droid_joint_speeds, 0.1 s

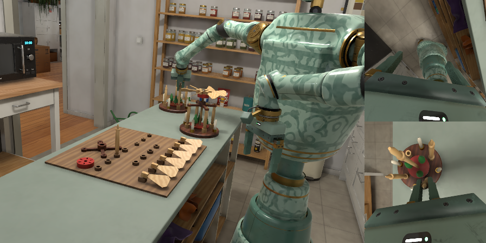R joints 34 101 -83 66 108 -53 108, 128 -816 142, -20 -37 -91, -88 48 0, 15. L joints 86 45 -107 134 99 -93 119, 298 163 160, -1 0 -100, 0 -100 0, 110. Torso joints 419. Base. Camera 848 793 504, -40 -86 -30, -91 39 10

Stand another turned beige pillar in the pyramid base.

[0.02, -0.03, -0.01, -0.07, 0.09, -0.02, -0.10, 0.88, 0.00, 0.00, 0.00, 0.00, 0.00, 0.00, 0.00, 0.00, 0.000, 0.000, 0.000, 0.00]
